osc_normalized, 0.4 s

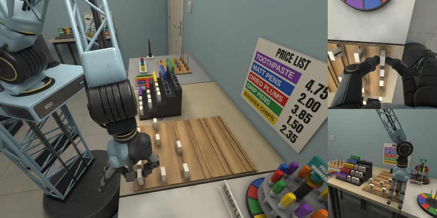R 585 -169 67, 5 3 -100, -91 -41 -6, 9, tips 0 -17 175, 30 111 167, 0 15 177, -30 108 170. Base. Camera 748 -404 525, -23 76 -61, 96 27 -3

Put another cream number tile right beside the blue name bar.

[-0.022, 0.213, 0.396, -0.010, 0.008, -0.002, 1.00, 0.000, 0.000, 0.000, 0.000, -0.051, 0.030, 0.000, 0.000, 0.000, 0.000, -0.012, 0.006, 0.000, 0.000, 0.000]
